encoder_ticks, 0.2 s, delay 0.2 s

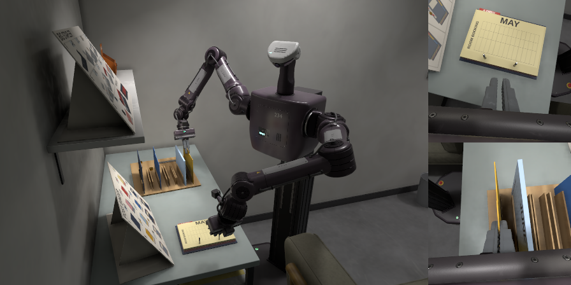R joints 13 136 -75 118 -5 46 38, 227 -475 154, 21 47 -86, 91 -41 0, 2. L joints 95 34 -111 80 -54 34 -144, 532 81 121, -15 -50 -85, -96 29 0, 7. Torso joints 740. Base. Camera 1115 687 834, -63 -67 -40, -73 68 0
2192,3595,1196,3390,1994,2570,2481,2,3124,2431,783,2959,1437,2431,414,7,740,0,0,2048

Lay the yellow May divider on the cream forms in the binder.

2205,3604,1187,3388,1999,2597,2483,0,3124,2431,783,2960,1437,2431,414,9,740,0,0,2048
